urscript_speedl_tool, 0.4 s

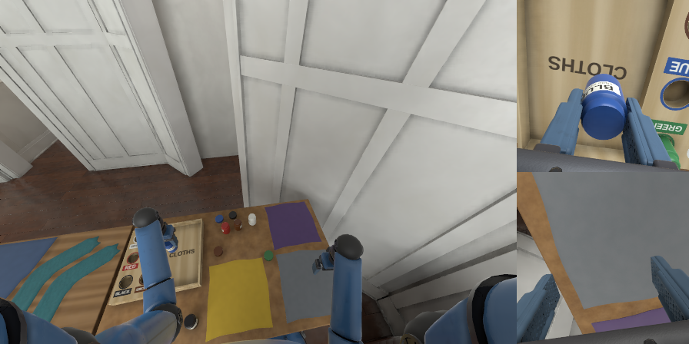R 277 760 213, 0 100 0, -100 0 -4, 94. L -392 765 316, 1 100 1, -99 1 -16, 41. Base. Camera 875, 0 71 71, 100 0 0

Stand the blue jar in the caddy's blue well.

speedl(in_tool([0.000, 0.000, 0.000, 0.00, 0.00, 0.00]), a=5) # right
rq_move(0) # right
speedl(in_tool([-0.004, 0.192, 0.003, 0.00, 0.00, 0.00]), a=5) # left
rq_move(160) # left
set_base([0.000, 0.000, 0.000])
